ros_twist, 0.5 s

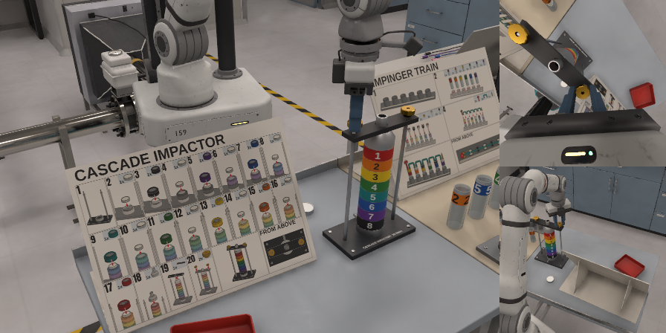R 568 226 289, 0 1 -100, 89 -46 0, 27. Base. Camera 1304 -193 683, -83 24 -51, 30 95 -3

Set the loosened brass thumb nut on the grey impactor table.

twist: {linear: {x: -0.055, y: -0.013, z: 0.046}, angular: {x: 0.00, y: 0.00, z: -0.05}}
gripper: {position: 0.000}
cmd_vel: {linear: {x: 0.000, y: 0.000}, angular: {z: 0.000}}
